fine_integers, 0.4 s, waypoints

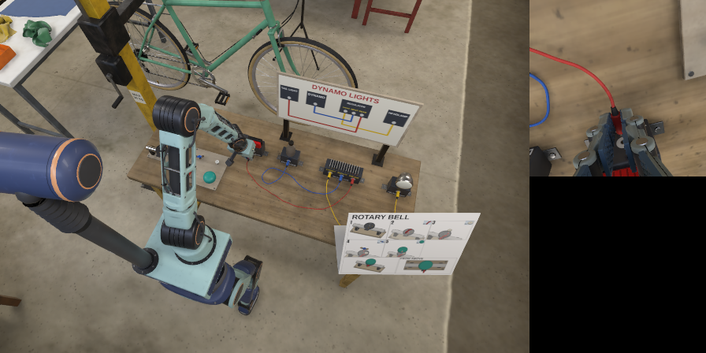R 488 -18 907, 30 -1 -95, 1 100 0, 10. Base. Camera -160 -368 2066, 44 19 -88, 33 -94 -4
48790,-1835,90657,107,28333,-57,1033,0,0,0

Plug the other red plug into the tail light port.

50287,-2038,90285,103,28419,-82,0,12,-3,3
